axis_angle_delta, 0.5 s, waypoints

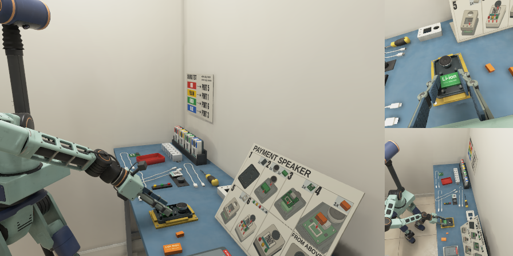R 529 126 868, 58 46 -67, 62 -78 0, 51. Base. Camera 898 -672 1348, -30 93 -22, 95 31 0

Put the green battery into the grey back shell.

position: -0.2 0.3 -0.2; rotation: -0.97 0.26 -0.01 0.3; gripper: 4.1
base: 0.0 0.0 0.0
